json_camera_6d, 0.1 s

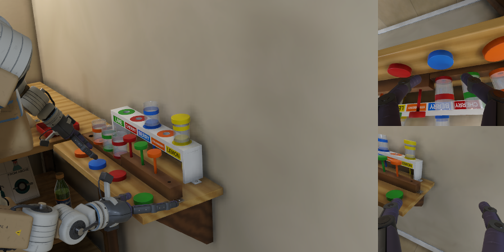R -93 172 1298, 64 -10 76, 77 4 -64, 126, tips 0 -74 146, 0 74 147. L -301 76 1727, 62 63 47, -34 -33 88, 67, tips 0 42 146, 0 -41 146. Base. Camera 741, -4 -93 -36
{"right": {"position": [-0.093, 0.172, 1.298], "rotation": [-0.031, -0.994, -0.102, 0.769, 0.041, -0.638], "gripper": 0.126, "thumb": [0.000, -0.074, 0.146], "index": [0.000, 0.074, 0.147]}, "left": {"position": [-0.301, 0.076, 1.727], "rotation": [-0.707, 0.707, -0.008, -0.336, -0.327, 0.883], "gripper": 0.067, "thumb": [0.000, 0.042, 0.146], "index": [0.000, -0.041, 0.146]}, "base": [0.000, 0.000, 0.000]}

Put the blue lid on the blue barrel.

{"right": {"position": [-0.093, 0.172, 1.297], "rotation": [-0.032, -0.994, -0.102, 0.769, 0.041, -0.638], "gripper": 0.126, "thumb": [0.000, -0.074, 0.146], "index": [0.000, 0.074, 0.147]}, "left": {"position": [-0.301, 0.077, 1.727], "rotation": [-0.705, 0.709, -0.009, -0.341, -0.329, 0.881], "gripper": 0.068, "thumb": [0.000, 0.043, 0.146], "index": [0.000, -0.042, 0.146]}, "base": [0.000, 0.000, -0.001]}
